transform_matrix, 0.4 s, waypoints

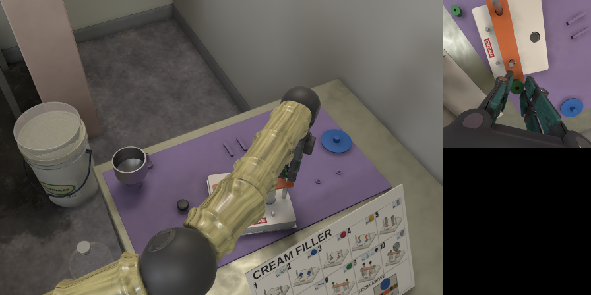R 937 -342 169, 0 0 -100, 91 42 0, 24. Base. Camera 306 -736 1132, 45 45 -77, 71 -70 0
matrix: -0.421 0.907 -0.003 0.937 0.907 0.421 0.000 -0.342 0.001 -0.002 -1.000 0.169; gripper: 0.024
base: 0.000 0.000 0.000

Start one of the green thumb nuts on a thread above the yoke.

matrix: -0.420 0.907 -0.002 0.936 0.907 0.420 0.001 -0.344 0.002 -0.002 -1.000 0.161; gripper: 0.000
